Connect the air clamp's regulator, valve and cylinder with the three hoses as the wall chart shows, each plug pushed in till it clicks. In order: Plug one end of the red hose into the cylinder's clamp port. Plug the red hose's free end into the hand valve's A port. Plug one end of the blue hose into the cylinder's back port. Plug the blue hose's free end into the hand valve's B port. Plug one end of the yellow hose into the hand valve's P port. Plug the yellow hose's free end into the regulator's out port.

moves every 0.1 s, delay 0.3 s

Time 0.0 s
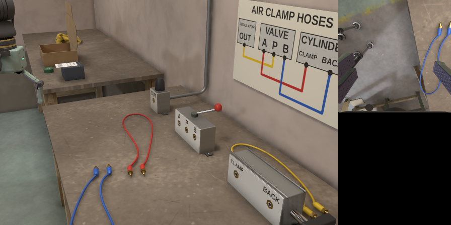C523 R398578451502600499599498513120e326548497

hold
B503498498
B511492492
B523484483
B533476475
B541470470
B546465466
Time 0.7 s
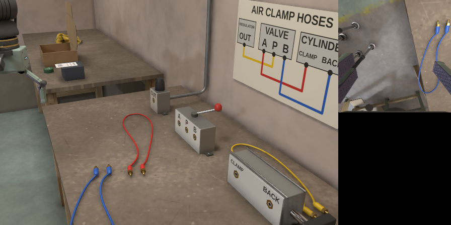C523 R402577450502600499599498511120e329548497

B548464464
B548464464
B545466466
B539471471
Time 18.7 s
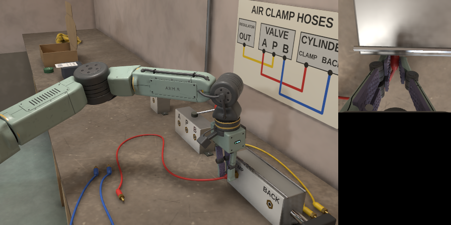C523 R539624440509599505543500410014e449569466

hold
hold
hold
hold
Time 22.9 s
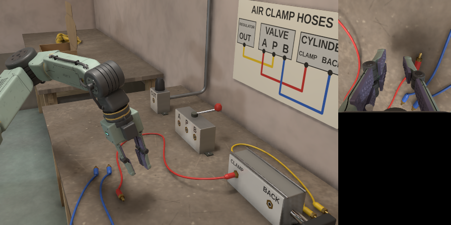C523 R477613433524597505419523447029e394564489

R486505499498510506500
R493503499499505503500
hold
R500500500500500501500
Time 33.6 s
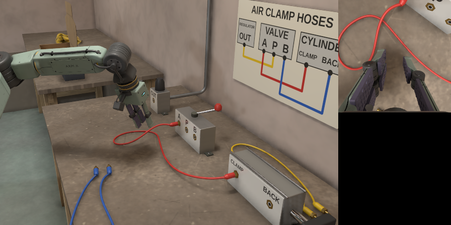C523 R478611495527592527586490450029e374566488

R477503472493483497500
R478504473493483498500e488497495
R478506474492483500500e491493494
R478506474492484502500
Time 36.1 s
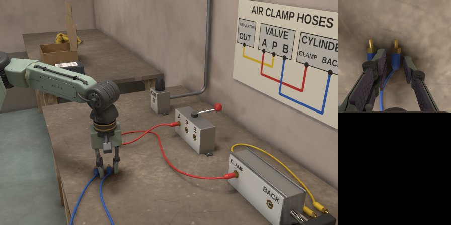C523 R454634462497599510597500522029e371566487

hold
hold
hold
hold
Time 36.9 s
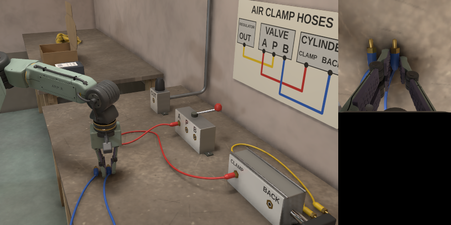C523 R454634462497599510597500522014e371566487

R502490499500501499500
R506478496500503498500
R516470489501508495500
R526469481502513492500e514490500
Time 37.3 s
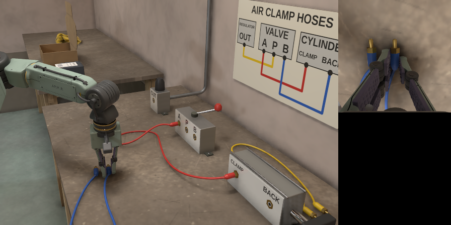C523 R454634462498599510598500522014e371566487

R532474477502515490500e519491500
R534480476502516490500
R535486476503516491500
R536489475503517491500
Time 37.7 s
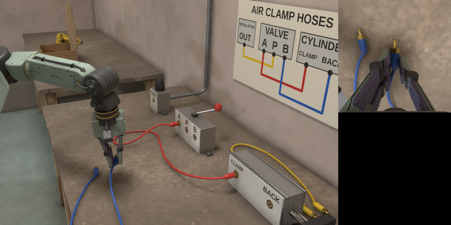C523 R462621456508599512599491508014e374562487

R536491474504517492500
R537492474504517492500e533496498
R538494474504518493500e535495496
R539495472505519494500
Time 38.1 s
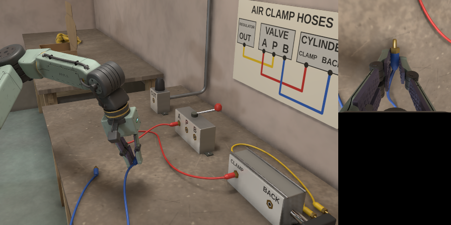C523 R477615445524596512596478482014e386561488

R539497471505518496500
R540499471504518498500
R541500470504519500500e546499487
R540501470504519501500e546499483
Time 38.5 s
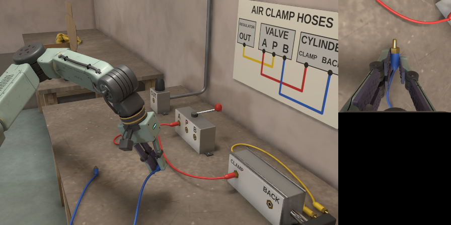C523 R494613433536593511585472456014e402559486

R539503472504518503500e545501481
R539505472504518505500e548504477
R538506473504517507500e546503474
R537507475503516509500
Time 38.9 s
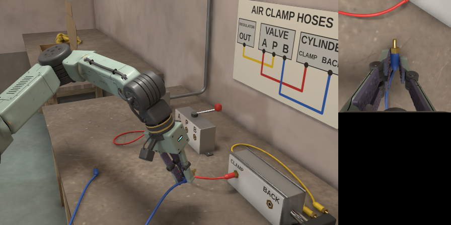C523 R511613420537593507570477432014e422559480

R539510479503515511500
R540513483502514511500
R538515490502511511500
R534515498501507510500
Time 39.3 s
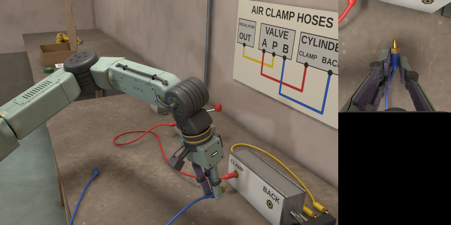C523 R528616409526596503553489416014e442561469

R524512503501503507500
R515509505501501504500e513505484
Re504499494
R502501502500500500500
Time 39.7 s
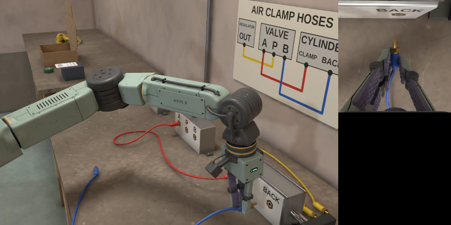C523 R543622405510599503541498409014e460568453

R500500501
hold
hold
R505500500
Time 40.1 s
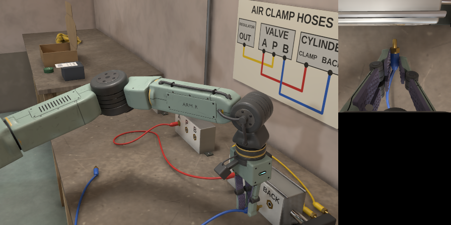C523 R546624406508600503541500409014e463569449

R510500501
R511500502
R509500503
R507500503
R507500503501500499500
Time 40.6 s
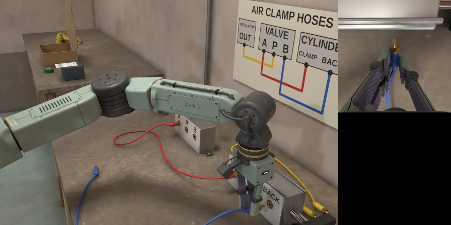C523 R548624406507600503541500409014e464570447

R507500504
R507500503
R509501505500500498500
R512501506501500497500
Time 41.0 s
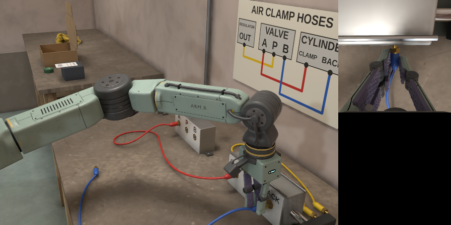C523 R551624407508600504541500409014e466570445

R513501506501500497500
R516502507
R515502507
R511501505501500496500
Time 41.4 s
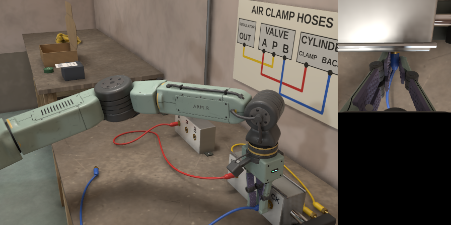C523 R553624408507600504540501409014e467571443

R505501503500500497500e497496504
R500500500500500498500
R499500500500500499500
hold
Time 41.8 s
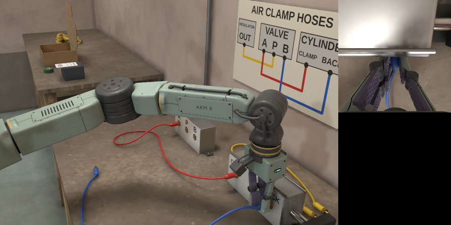C523 R554624409507600504541501409014e468571442

hold
hold
R500500500500500500515
hold
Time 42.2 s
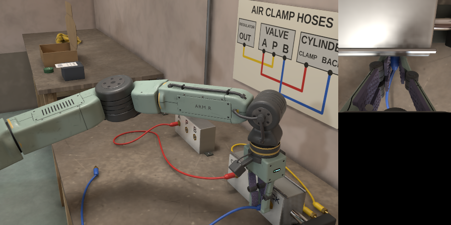C523 R554624409508600504541500409014e467570443

hold
hold
hold
hold
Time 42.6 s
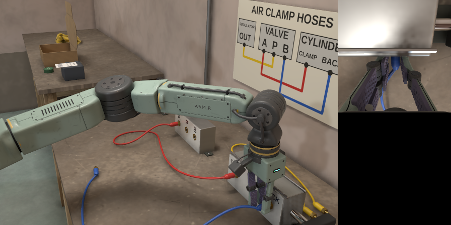C523 R554624409508600504541500409021e467570443

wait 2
R497490500
R493480501500498499500
R479476507500494495500
R465479513499489491500e464479544
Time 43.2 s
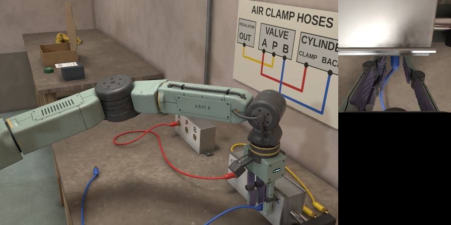C523 R554624409508600504541500409029e467570443

R457485519499486490500
R454491521498485490500
R453496523497484491500
R452497524497483493500e453505539
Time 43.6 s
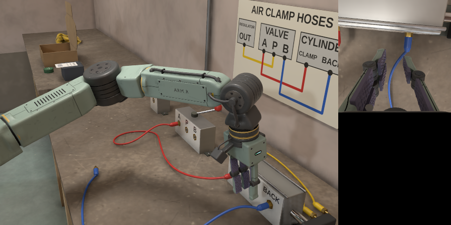C523 R543614413517598505551496414029e458564454

R452497524497483495500e455508533
R451498526496482496500e451504529
R451499526496482497500e449500524
R451499525496483499500e450500519
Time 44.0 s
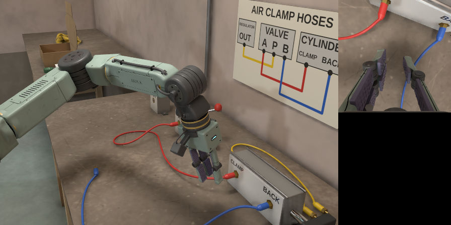C523 R522612422529596507569485429029e438561473

R450500525496483501500e450501516
R449500525496482502500e449501513
R450501526496482502500e449502509
R451502525496482503500e450503506
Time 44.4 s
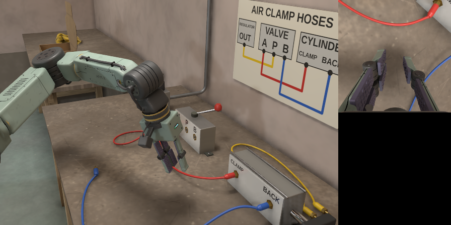C523 R501611434531595510584478450029e416562484

R451503525496482505500e451503503
R449504526496482506500e450505500
R450505525496482506500e451504496
R451506524497482507500
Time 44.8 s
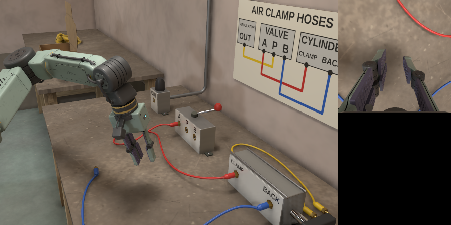C523 R480611445525596512594478475029e393563488

R450507524497482508500e453496488
R454508523497483508500e457494486
R464508519498486507500e469497489
R473507514498490506500e479499492
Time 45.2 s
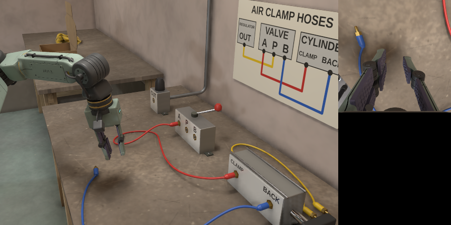C523 R461613454516598512599484499029e371565487

R485504507499495504500
hold
hold
hold
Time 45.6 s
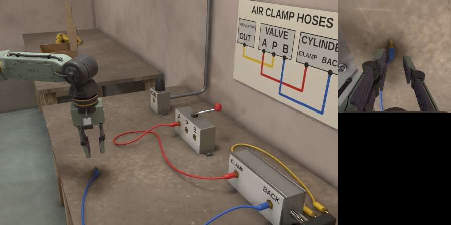C523 R444617463503599510598495521029e356564482

hold
hold
R501500501
hold
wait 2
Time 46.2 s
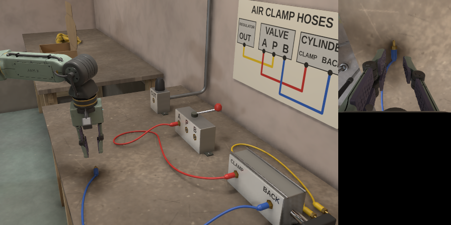C523 R443617463502599510598496521029e356564482

R501508497500501501500
R501518494500501502500
R501528493500501503500
R501533494500502503500
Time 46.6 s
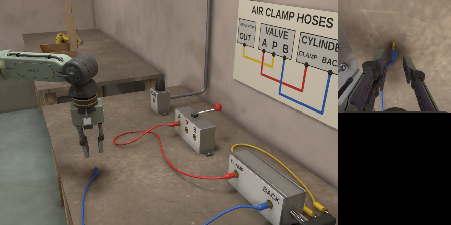C523 R443617463502599510598496521029e356564482

R501528496
R501520498
R500512499
R500506500
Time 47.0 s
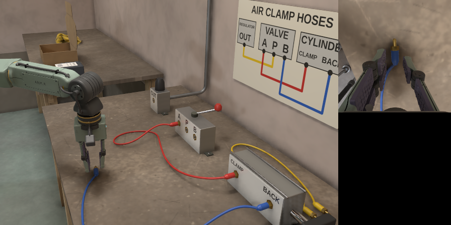C523 R444630460498599510598500519029e360567485

hold
hold
R500500500500500500471
hold
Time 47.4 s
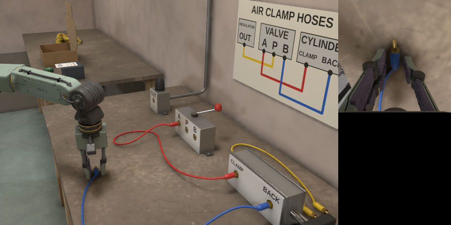C523 R444634460498599510598500519029e361570486

hold
hold
hold
hold
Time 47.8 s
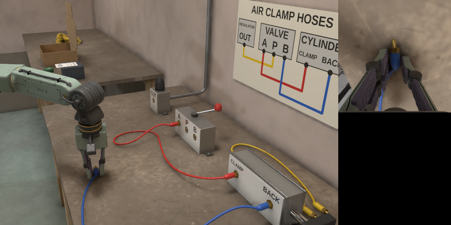C523 R444634460498599510598500519018e361570486

hold
hold
hold
hold
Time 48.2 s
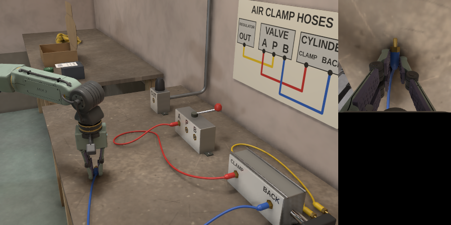C523 R444634460498599510598500519014e361570486

R501491501500501500500e499493498
R504480503500503499500
R512471507502507496500
R519468511503512494500
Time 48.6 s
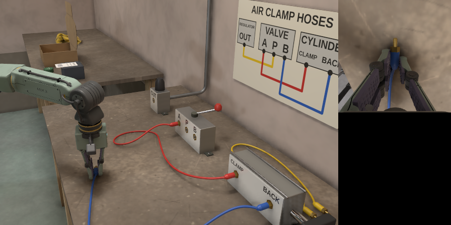C523 R444634460498599510598500519014e361570486

R522472512504515493500
R523479512506516493500
R523485512507516493500e505499501
R522489511507516494500
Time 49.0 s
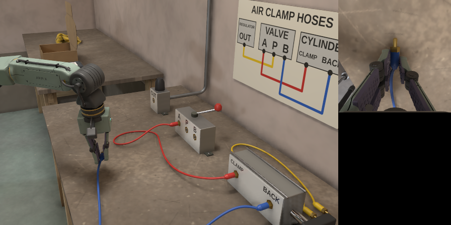C523 R450621464506599513600493505014e361567485

R521492511508515495500
R521493511508515496500
R523494511508517497500
R523496511508517498500
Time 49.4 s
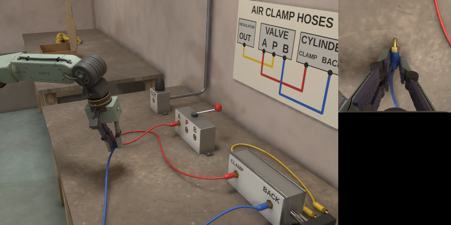C523 R460615468519596520597485480014e363567486

R524497512507516500500e513498503
R524498512506516502500
R525499513506517503500
R525502513505517504500
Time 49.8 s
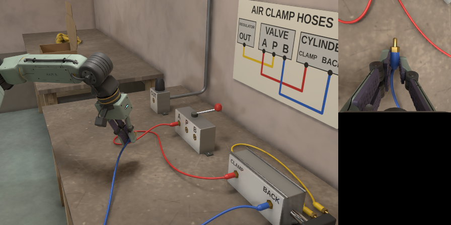C523 R470613473528593525588486455014e368569487

R524503512503517505500
R524504512501517506500
R524505512500517507500e525502503
R525508513499517508500e529501502
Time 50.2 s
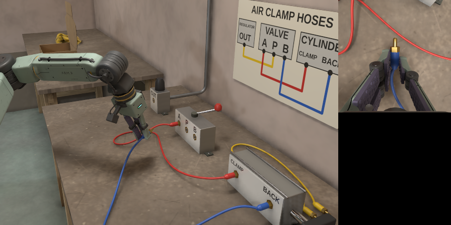C523 R481613479529593524575494434014e376568489

R528511514498515509500e535503501
R530514515496514509500e540507500
R531515515495511508500e541508498
R527514513496506506500
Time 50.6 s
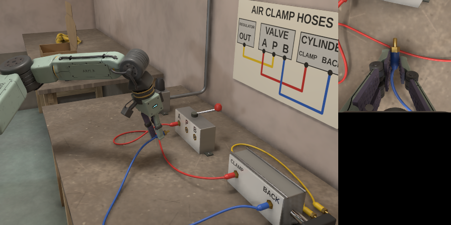C523 R492616484523596517556501417014e388570490

R520511509497503504500
R513507506498501502500
R505503503
R501501501500500500500
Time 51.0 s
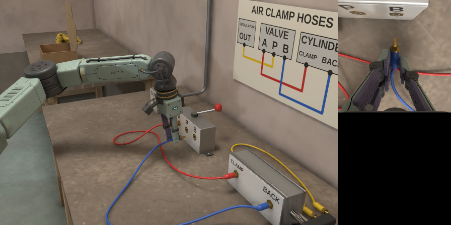C523 R504622490513599507544501410014e405573489

hold
R500500500
R501500500
R505500502500500499500
R508500504501501498500
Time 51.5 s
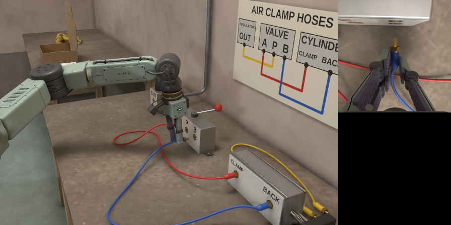C523 R506624491512599506543500410014e409575489

R509500504
R508500503
R508500503
R507500504
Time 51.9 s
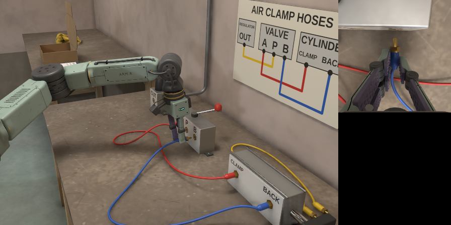C523 R509624492514599506543500409014e411575488

R506500504
R507500503501500499500
R509500504501500498500
R511501505501500497500e505499499
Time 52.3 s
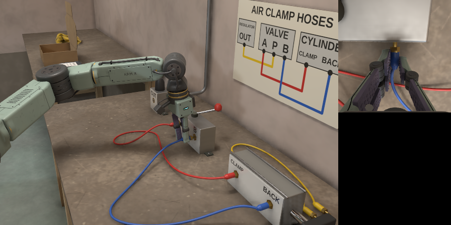C523 R512624494513599506542500409014e414575488

R513501506e506499498
R515501507502500497500e507498497
R514501507e505501498
R510501505e502502500
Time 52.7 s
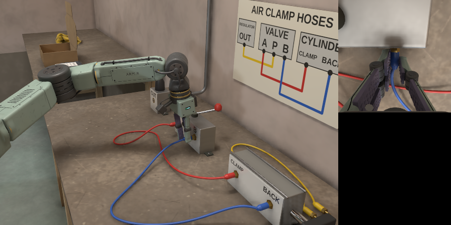C523 R513624494513599506542500409014e416575487

R505501502501499497500e498500501
R499500500500500498500
R498500499500500499500
hold
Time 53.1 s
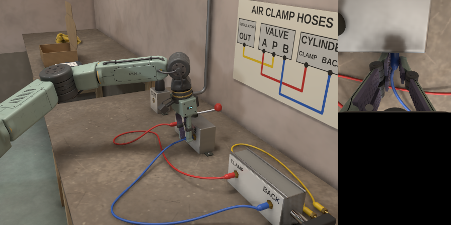C523 R514624495513599507542500409014e418575486

hold
R499500499500500501515
hold
hold
hold
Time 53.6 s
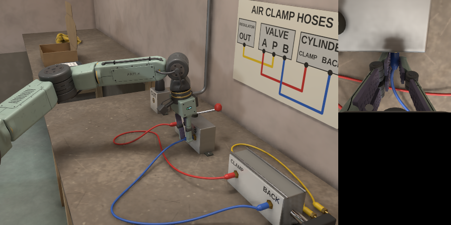C523 R514624495514599507543500410014e416575487

R500499500
hold
R500500500
hold
